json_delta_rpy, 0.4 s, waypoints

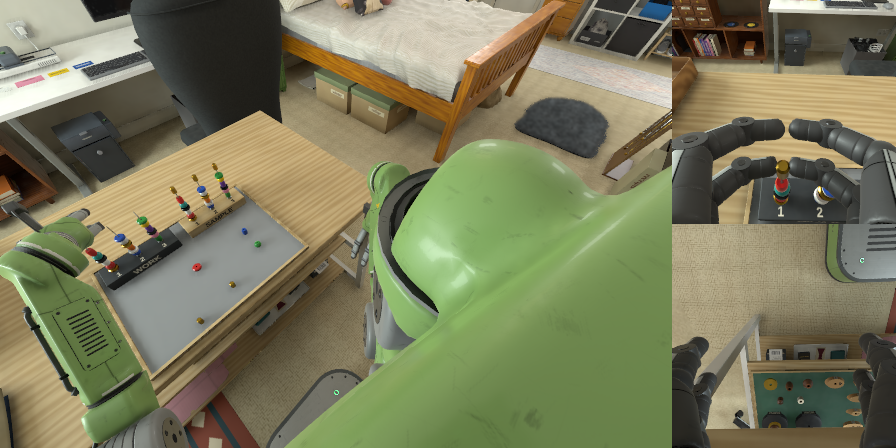R 286 -449 -5, 0 0 -100, 1 100 0, 126, tips 18 -74 147, 18 74 147, -18 74 147, -18 -74 147. L 733 90 193, 86 -1 -50, -1 -100 0, 2, tips 18 11 129, 18 -8 128, -18 -12 130, -18 12 130. Base. Camera 83 -55 669, 40 -44 -81, -74 -68 0

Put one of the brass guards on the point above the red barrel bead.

{"right": {"position": {"x": -0.3, "y": 0.0, "z": 0.1}}, "left": {"position": {"x": 0.4, "y": -0.1, "z": -6.1}, "rotation": {"roll": 0.0, "pitch": -0.1, "yaw": 0.0}, "thumb": {"thumb_x": 0.0, "thumb_y": -0.1, "thumb_z": 0.0}, "index": {"index_x": 0.0, "index_y": -0.3, "index_z": 0.5}, "middle": {"middle_x": 0.0, "middle_y": 4.5, "middle_z": -1.9}, "ring": {"ring_x": 0.0, "ring_y": -3.9, "ring_z": -1.9}}, "base": {"forward": -0.1, "left": 0.1, "turn_left": 0.0}}
